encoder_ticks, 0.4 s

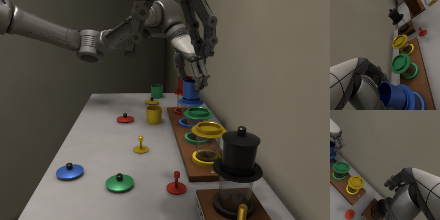R joints 82 55 -54 89 -106 76 -148, 684 -120 296, 0 0 -100, 94 34 0, 104, tips 9 -10 133, 25 112 135, 7 113 135, -11 113 131. L joints 50 46 -31 97 61 -75 -10, 747 247 153, 16 13 -98, -64 77 0, 47, tips 13 -18 134, 26 -81 135, 7 -81 135, -11 -46 60. Torso joints 679. Camera 704 -569 344, -4 95 -32, 100 5 2
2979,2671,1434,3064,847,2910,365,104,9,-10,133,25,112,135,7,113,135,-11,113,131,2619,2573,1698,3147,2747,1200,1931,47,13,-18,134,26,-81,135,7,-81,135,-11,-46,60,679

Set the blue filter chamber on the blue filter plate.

2979,2671,1434,3064,847,2910,365,104,9,-10,133,25,112,135,7,113,135,-11,113,131,2608,2570,1694,3143,2739,1212,1925,32,14,-31,132,25,-75,134,7,-74,134,-11,-46,60,679
